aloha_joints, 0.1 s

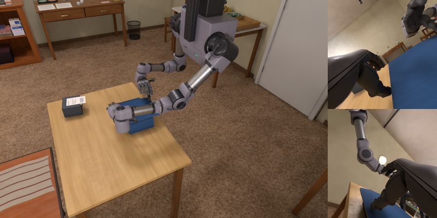R joints -15 11 119 102 -72 -72, 332 -42 883, 13 84 -52, 17 50 85, 90, tips 15 -4 125, 25 100 125, 5 100 125, -16 100 122, -39 98 105. L joints 35 -8 59 69 -90 -83, 547 -37 827, -6 -62 -78, 1 78 -62, 60, tips 15 -9 125, 24 -84 125, 5 -84 125, -14 -85 122, -36 -84 110. Torso joints 422. Base. Camera 763 985 1702, -35 -68 -64, -89 45 2
[0.610, -0.137, 1.031, 1.204, -1.575, -1.454, 0.63, 0.015, -0.009, 0.125, 0.024, -0.084, 0.125, 0.005, -0.084, 0.125, -0.014, -0.085, 0.122, -0.036, -0.084, 0.110, -0.256, 0.183, 2.083, 1.773, -1.261, -1.261, 0.93, 0.015, -0.004, 0.125, 0.025, 0.100, 0.125, 0.005, 0.100, 0.125, -0.016, 0.100, 0.122, -0.039, 0.098, 0.105, 0.422, 0.000, 0.000, 0.000]

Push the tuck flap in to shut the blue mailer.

[0.592, -0.143, 0.997, 1.192, -1.545, -1.507, 0.63, 0.015, -0.010, 0.125, 0.024, -0.084, 0.125, 0.005, -0.085, 0.126, -0.014, -0.085, 0.122, -0.036, -0.084, 0.110, -0.250, 0.173, 2.048, 1.772, -1.272, -1.289, 0.98, 0.015, -0.009, 0.124, 0.026, 0.100, 0.125, 0.005, 0.101, 0.125, -0.016, 0.100, 0.121, -0.038, 0.097, 0.105, 0.422, 0.000, 0.000, 0.000]
